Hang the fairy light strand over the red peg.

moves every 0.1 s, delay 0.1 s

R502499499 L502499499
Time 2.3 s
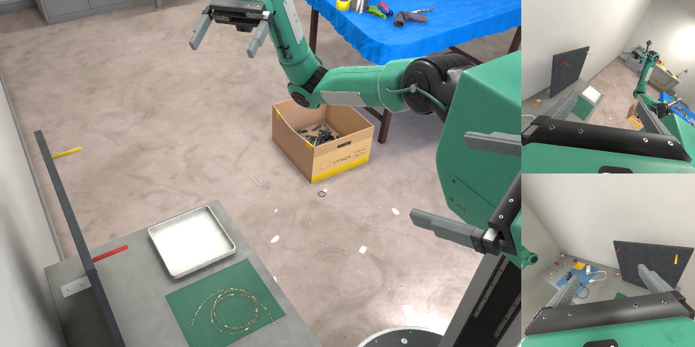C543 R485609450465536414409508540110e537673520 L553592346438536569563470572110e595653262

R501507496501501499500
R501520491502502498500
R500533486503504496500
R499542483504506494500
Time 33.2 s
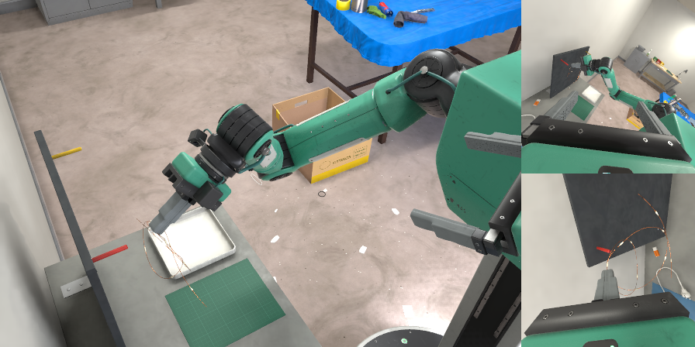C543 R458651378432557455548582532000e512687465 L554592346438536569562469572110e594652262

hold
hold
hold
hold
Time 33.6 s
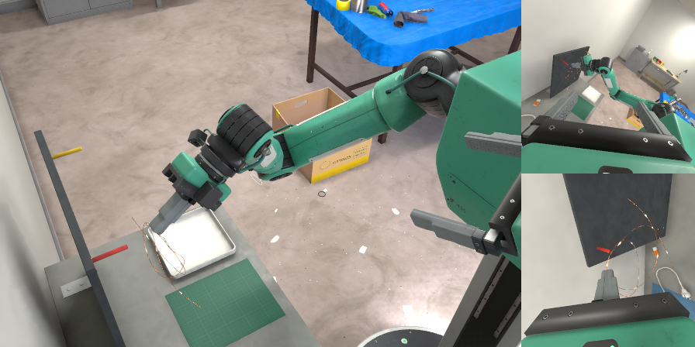C543 R458651378432557455548582532000e512687465 L554592346438536569562469572110e594652262

hold
hold
hold
hold
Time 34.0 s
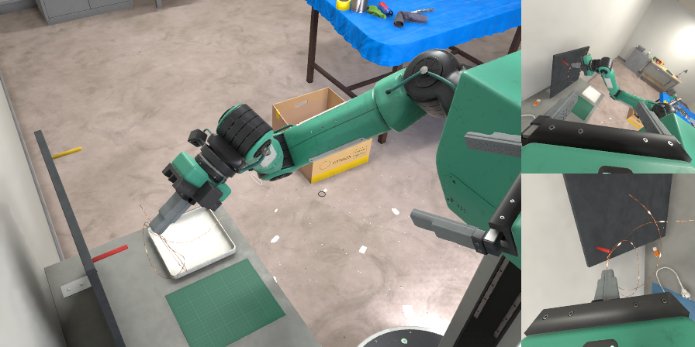C543 R458651378432557455548582532000e512687465 L554592346438536569562469572110e594652262

hold
hold
hold
hold
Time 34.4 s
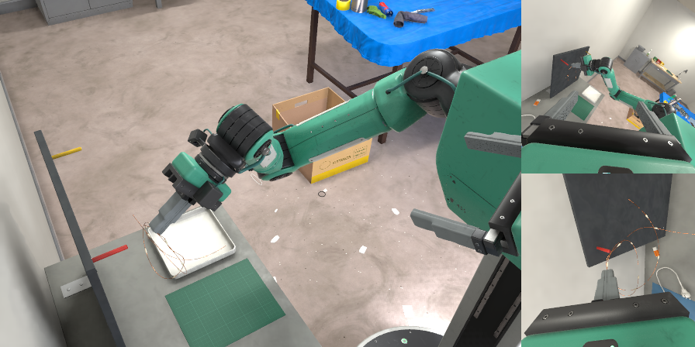C543 R458651378432557455548582532000e512687465 L554592346438536569562469572110e594652262

hold
hold
hold
hold
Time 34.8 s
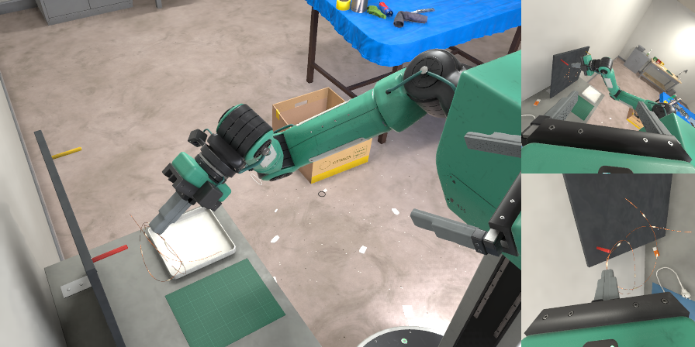C543 R458651378432557455548582532000e512687465 L554592346438536569562469572110e594652262

hold
hold
hold
hold
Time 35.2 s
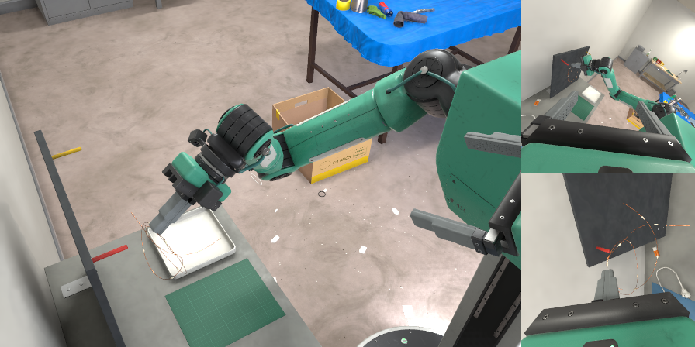C543 R458652378432557455548582532000e512687465 L554592346438536569562469572110e594652262

hold
hold
hold
hold
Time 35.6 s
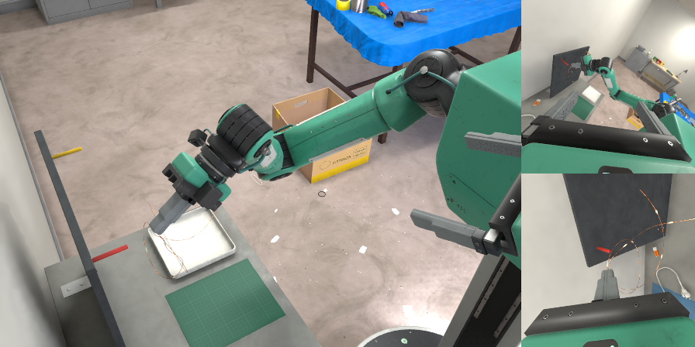C543 R458651378432557455548582532000e512687465 L554592346438536569562469572110e594652262

hold
hold
hold
hold
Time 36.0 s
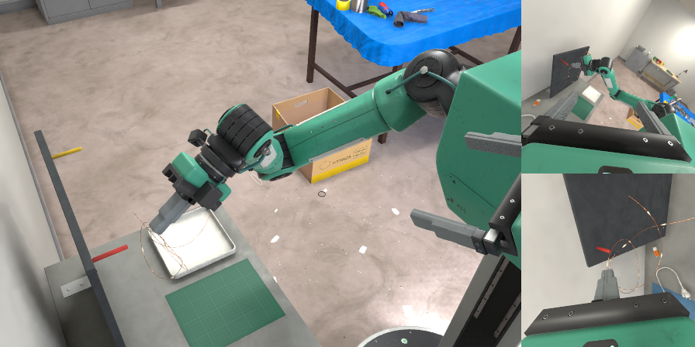C543 R458651378432557455548582532000e512687465 L554592346438536569562469572110e594652262

hold
hold
hold
hold
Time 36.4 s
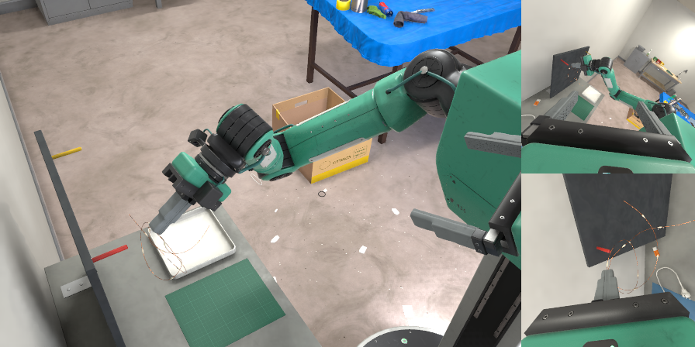C543 R458651378432557455548582532000e512687465 L554592346438536569562469572110e594652262

hold
hold
hold
hold
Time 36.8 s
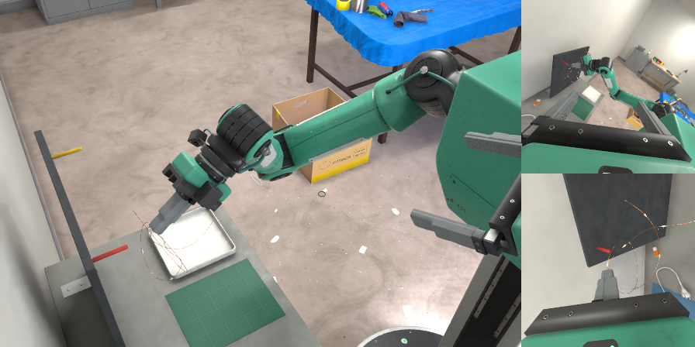C543 R458651378432557455548582532000e512687465 L554592346438536569562469572110e594652262

hold
hold
hold
hold
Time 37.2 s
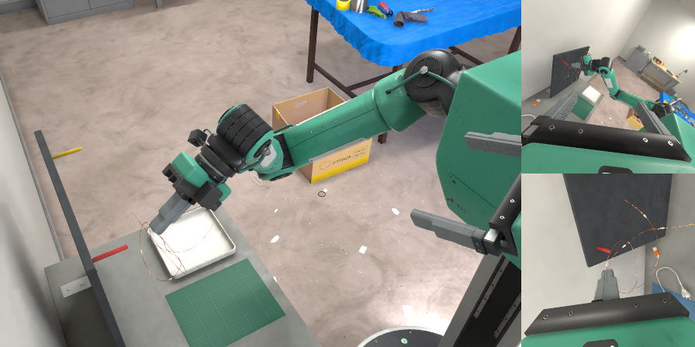C543 R458651378432557455548582532000e512687465 L554592346438536569562469572110e594652262

hold
hold
hold
hold
